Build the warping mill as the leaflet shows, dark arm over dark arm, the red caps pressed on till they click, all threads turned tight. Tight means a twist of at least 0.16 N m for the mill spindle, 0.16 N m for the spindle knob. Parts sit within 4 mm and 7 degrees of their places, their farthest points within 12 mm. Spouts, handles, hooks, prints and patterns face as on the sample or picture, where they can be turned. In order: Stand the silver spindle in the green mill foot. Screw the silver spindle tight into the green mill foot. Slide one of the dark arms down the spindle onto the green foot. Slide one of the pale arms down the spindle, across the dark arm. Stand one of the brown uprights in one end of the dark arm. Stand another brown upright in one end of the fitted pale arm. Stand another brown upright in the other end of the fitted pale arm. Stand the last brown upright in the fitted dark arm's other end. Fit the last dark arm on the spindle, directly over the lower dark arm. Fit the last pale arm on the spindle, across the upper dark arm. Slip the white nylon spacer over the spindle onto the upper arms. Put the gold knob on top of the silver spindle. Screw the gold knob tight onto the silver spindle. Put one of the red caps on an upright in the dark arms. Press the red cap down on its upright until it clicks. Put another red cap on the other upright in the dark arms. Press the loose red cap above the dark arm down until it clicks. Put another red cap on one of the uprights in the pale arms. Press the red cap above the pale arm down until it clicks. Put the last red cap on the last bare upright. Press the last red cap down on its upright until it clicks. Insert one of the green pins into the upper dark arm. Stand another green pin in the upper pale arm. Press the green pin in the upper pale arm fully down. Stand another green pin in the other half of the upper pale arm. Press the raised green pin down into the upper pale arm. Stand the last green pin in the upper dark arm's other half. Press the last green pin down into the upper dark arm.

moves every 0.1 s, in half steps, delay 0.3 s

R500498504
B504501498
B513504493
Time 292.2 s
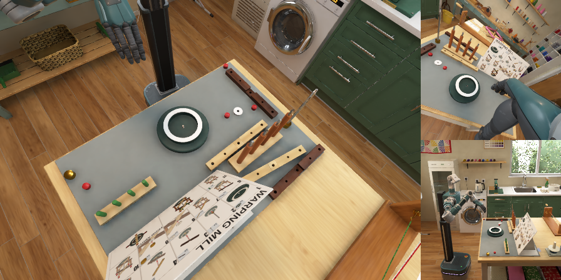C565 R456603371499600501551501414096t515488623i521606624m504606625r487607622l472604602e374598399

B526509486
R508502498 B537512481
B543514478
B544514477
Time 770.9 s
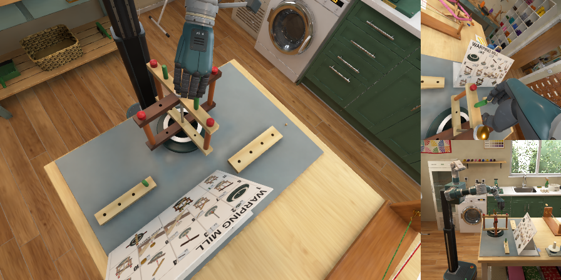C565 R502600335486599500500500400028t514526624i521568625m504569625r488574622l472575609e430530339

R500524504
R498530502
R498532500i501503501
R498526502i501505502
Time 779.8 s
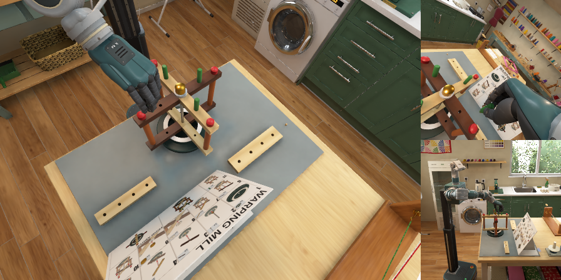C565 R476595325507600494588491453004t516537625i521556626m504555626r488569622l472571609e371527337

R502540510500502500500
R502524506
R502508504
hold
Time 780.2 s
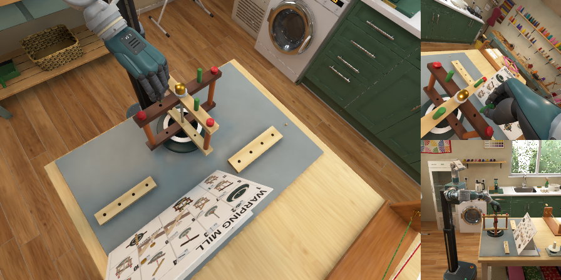C565 R478601333508600494586490451004t516537625i521556626m504555626r488569622l472571609e375531335

hold
R500500502504500500500e498492502
R498500500508498502500
R498502500508498502500
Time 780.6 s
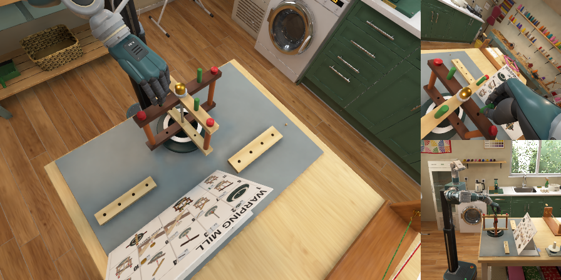C565 R479604334508600494586490450004t516537625i521556626m504555626r488569622l472571609e376533334

R498504502508500500500
hold
hold
hold
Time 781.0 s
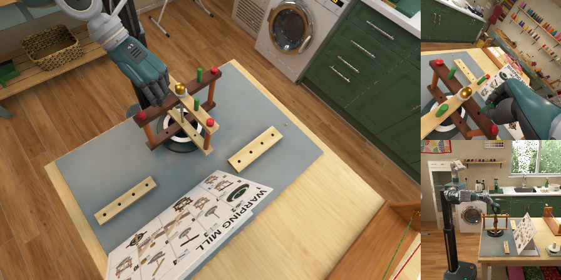C565 R478605333507600499587493450004t516537625i521556626m504555626r488569622l472571609e375531334

hold
hold
R502500504500500502500
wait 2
R500500504
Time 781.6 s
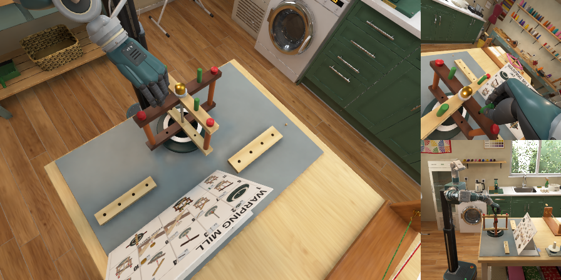C565 R478605333507600501586494450004t516537625i521556626m504555626r488569622l472571609e375532334

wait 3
R502502502502500502500
R502504502
R502504504
R500506504
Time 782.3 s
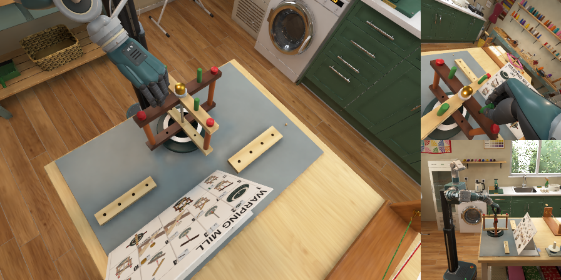C565 R478605333507600501586495450004t516537625i521556626m504555626r488569622l472571609e375531334

R500506504
R500506504
R502508504
R502510502
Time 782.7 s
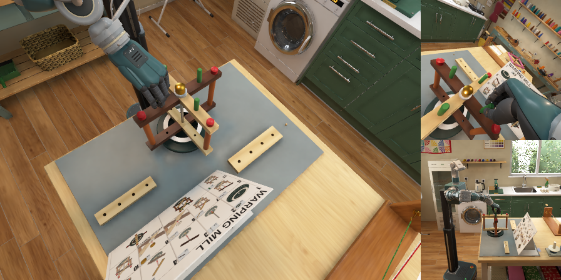C565 R478606333506600502586496450004t516537625i521556626m504555625r488569622l472571609e376532334

R502512502t497502499i501499499m500501500
R500512504t496504498i501498499m501501500
R500512504t496505498
Rt497507497i500496499m501498499
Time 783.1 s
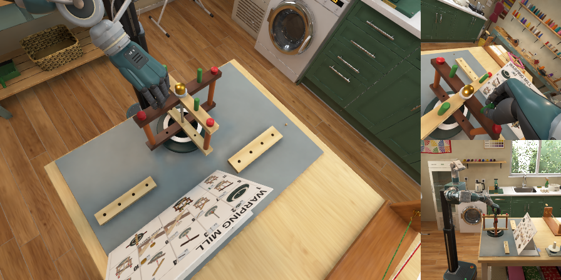C565 R478607333506600502586496450004t516537625i521556626m504555625r488569622l472571609e376533334

Rt498508497i499495499m501496499
Rt499510497m500493498
hold
hold
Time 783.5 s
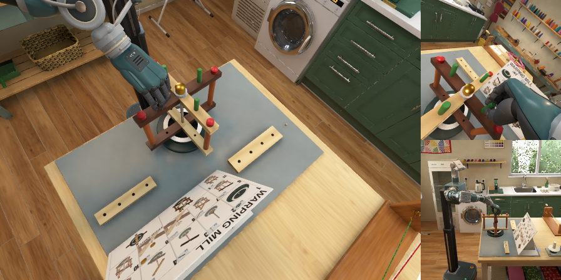C565 R478609333506600502586496450006t513537624i522556625m504558626r488569622l472571609e376534334

R500502502500500500500
R498500502500500498500
hold
R500500504500500498500
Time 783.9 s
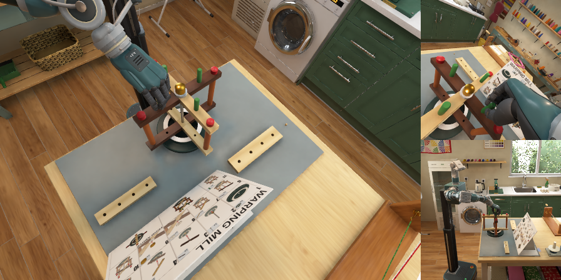C565 R478609333506600502587496450005t513537624i521556626m504558626r488569622l472571609e376534334

R500502504
R500506504
R502510504498500500500
R502516504
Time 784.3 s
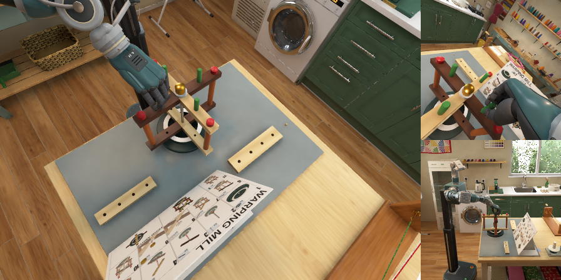C565 R478609333508600502586494450005t513537624i521556626m504558626r488569622l472571609e375534334

R500518504
R500516502
hold
hold
